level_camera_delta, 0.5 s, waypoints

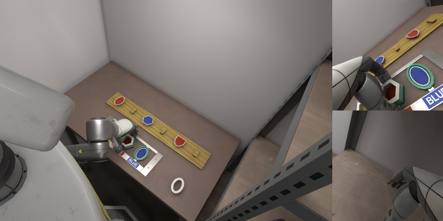R 518 649 135, 0 100 0, 71 0 71, 104, tips 9 -10 133, 25 112 135, 7 113 135, -11 113 131. L -83 838 446, 0 100 0, -62 0 -79, 56, tips 13 -14 134, 25 -86 136, 7 -86 135, -11 -46 60. Camera 869, 8 80 59, 99 -10 0

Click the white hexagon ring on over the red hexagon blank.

R500500500 L500484500500499500504t500501500i500497500m500498500r500502508
